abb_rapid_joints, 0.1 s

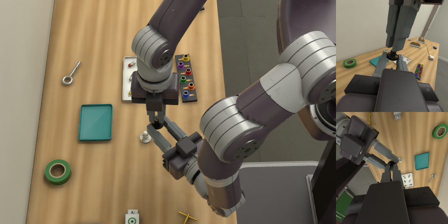R joints -40 39 20 72 0 48 -45, 431 127 1072, 1 1 -100, 100 -8 1, 10. L joints 27 50 55 85 -80 -91 -9, 428 130 1029, 61 -79 -1, -79 -61 0, 28. Torso joints 852. Camera 402 792 2088, 0 -55 -83, -100 2 -2
T_ROB_R: MoveAbsJ [-40.3,39.4,20.2,71.7,0.3,47.9,-45.3], vmax, fine, tool0;
T_ROB_R: g_MoveTo 9.7;
T_ROB_L: MoveAbsJ [27.0,49.6,54.6,84.7,-79.6,-91.0,-9.0], vmax, fine, tool0;
T_ROB_L: g_MoveTo 28.4;
Set_torso [851.9];

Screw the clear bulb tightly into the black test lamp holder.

T_ROB_R: MoveAbsJ [-40.3,39.4,20.2,71.7,0.4,48.3,-17.9], vmax, fine, tool0;
T_ROB_R: g_MoveTo 7.9;
T_ROB_L: MoveAbsJ [27.1,49.7,54.6,84.7,-79.5,-91.0,-8.9], vmax, fine, tool0;
T_ROB_L: g_MoveTo 0.0;
